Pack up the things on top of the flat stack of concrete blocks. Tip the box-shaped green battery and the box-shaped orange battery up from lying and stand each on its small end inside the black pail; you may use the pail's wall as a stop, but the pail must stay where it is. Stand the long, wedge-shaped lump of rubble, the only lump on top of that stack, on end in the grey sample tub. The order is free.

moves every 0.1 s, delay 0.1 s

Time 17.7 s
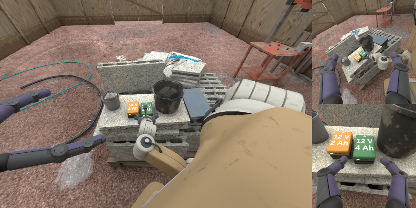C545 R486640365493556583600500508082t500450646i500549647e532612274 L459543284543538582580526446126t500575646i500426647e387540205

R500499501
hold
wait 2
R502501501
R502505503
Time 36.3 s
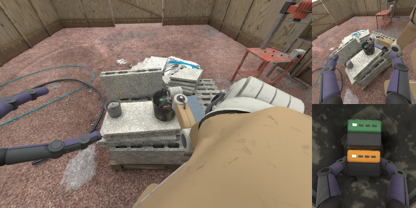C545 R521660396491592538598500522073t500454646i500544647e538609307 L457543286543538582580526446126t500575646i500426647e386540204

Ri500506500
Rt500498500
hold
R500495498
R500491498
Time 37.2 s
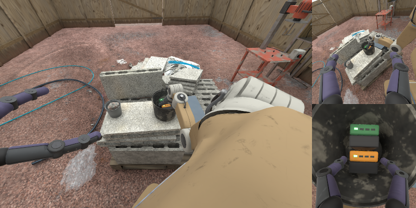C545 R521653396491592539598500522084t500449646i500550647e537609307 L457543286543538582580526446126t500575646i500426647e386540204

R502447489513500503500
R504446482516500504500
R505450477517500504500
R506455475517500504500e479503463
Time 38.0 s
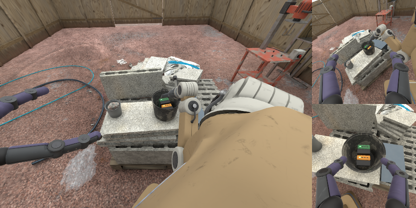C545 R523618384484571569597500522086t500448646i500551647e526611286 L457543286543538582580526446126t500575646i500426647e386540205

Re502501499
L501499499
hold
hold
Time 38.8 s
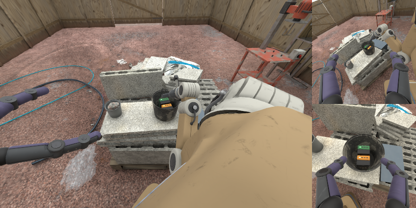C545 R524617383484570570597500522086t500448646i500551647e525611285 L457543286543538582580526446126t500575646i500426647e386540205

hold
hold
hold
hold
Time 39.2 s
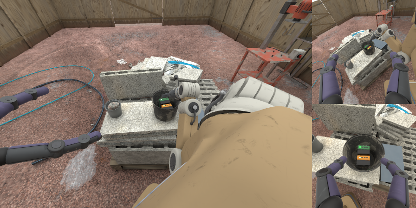C545 R524617383484570570597500522086t500448646i500551647e525611285 L457543286543538582580526446126t500575646i500426647e386540205

done
